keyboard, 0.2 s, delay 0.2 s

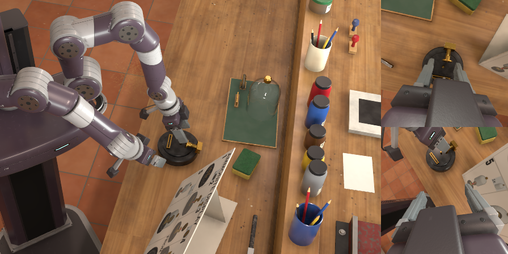R -42 1432 1097, 32 82 48, 83 0 -56, 94. L 70 1504 1249, 38 92 0, -12 4 -99, 50. Base. Camera 1604, 5 76 65, 100 -6 0

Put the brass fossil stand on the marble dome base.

R> d1 L> d17 f7 s5 j7 z3
